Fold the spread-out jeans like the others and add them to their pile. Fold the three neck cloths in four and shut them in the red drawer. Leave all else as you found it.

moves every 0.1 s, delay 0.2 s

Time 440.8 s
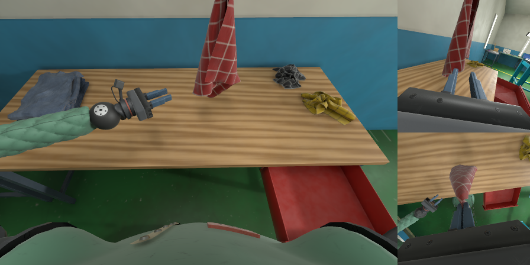C555 R518526391501599489600500510002e623472325 L473602364586504550550500414027e316587275 E500554

L510470506500502500497e505482521
L512467507500502500500e506481523
L514466508
L516467509500501500497
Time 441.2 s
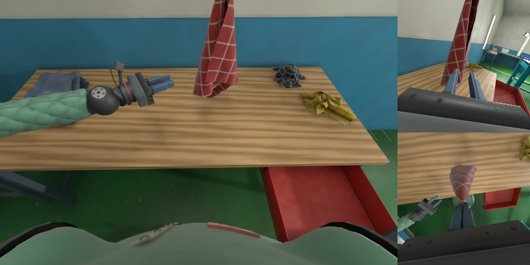C555 R518526391501599489600500510002e622472325 L477589368587504548548500413024e316576284 E500554

L519467511500502500500
L522470511500502500500
L523472511500502500500
L524475510500502500497e518472532
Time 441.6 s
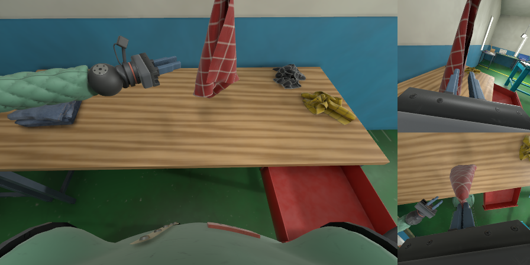C555 R518526391501599489600500510002e622472325 L484575373589503546546500411021e320563296 E500554

L526477510500502500500e520468534
L527480510500502501500e522471532
L528483509500502501500e524475531
L526486508e523478528
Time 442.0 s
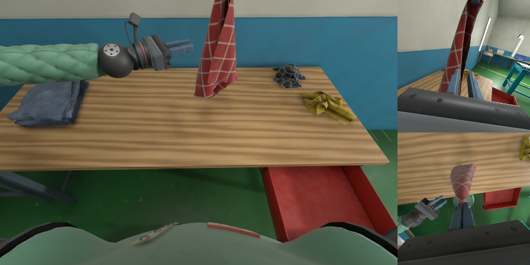C555 R518526391501599489600500510002e622472324 L494566378590503544544500410018e327550309 E500554

L521492506500501500500e518485522
R501499498 L514496502500501500497e513493515
Le508501508
L501498499
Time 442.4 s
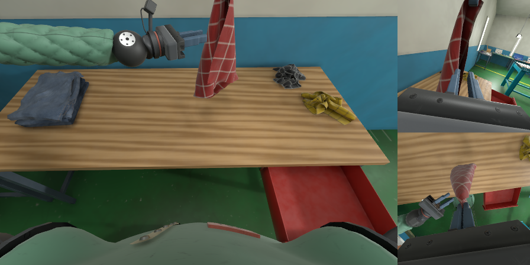C555 R518526391501599489600500510002e622472324 L504562381591504541541500409018e335538319 E500554

hold
hold
hold
hold
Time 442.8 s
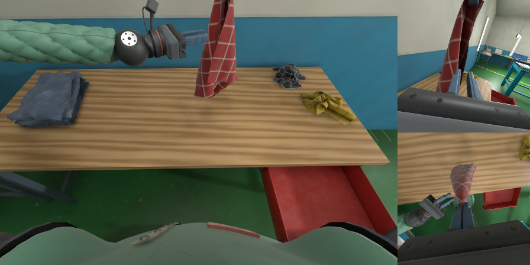C555 R518526391501599489600500510002e622472324 L504561381591504541541500409015e336537320 E500554

hold
hold
hold
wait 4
L507499500
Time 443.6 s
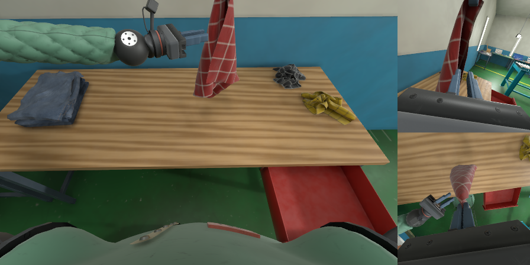C555 R518526391501599489600500510002e622472324 L504561381591504541541500409015e336537320 E500554

L512499502e512499513
L518499504e517496518
L520499505e518495519
L520499505e519499519
